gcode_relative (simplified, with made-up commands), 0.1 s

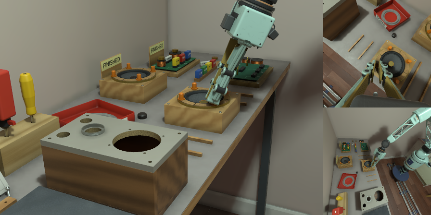R 940 45 946, 34 20 -92, 49 -87 -1, 12. Camera 614 1004 1316, 42 -83 -38, -89 -45 -2

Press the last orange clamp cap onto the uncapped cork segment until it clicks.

G91 G1 X0.2 Y0.4 Z0.5 A0.0 B0.0 C0.0 S26.2
